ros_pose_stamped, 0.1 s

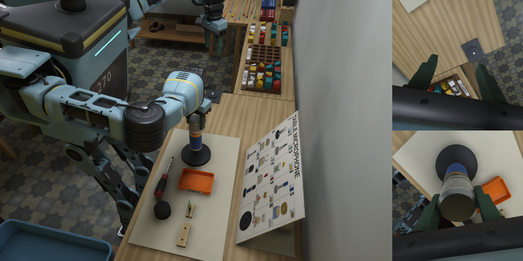R 394 10 201, 0 -1 -100, 93 -37 1, 52. L 398 305 366, 2 0 -100, -77 63 -1, 62. Base. Camera 582 -687 889, -18 68 -71, 97 24 -2
right_pose: {position: {x: 0.3938, y: 0.0097, z: 0.2011}, orientation: {x: 0.828, y: 0.561, z: -0.001, w: 0.004}}
right_gripper: {position: 0.0518}
left_pose: {position: {x: 0.3985, y: 0.3051, z: 0.3656}, orientation: {x: -0.429, y: 0.903, z: -0.002, w: 0.008}}
left_gripper: {position: 0.0620}
base: {forward: 0.0000, left: 0.0000, turn_left: 0.000}

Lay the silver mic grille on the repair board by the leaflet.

right_pose: {position: {x: 0.3938, y: 0.0100, z: 0.2012}, orientation: {x: 0.825, y: 0.566, z: -0.002, w: 0.005}}
right_gripper: {position: 0.0463}
left_pose: {position: {x: 0.3988, y: 0.3050, z: 0.3654}, orientation: {x: -0.429, y: 0.903, z: -0.002, w: 0.007}}
base: {forward: -0.0002, left: 0.0002, turn_left: 0.000}
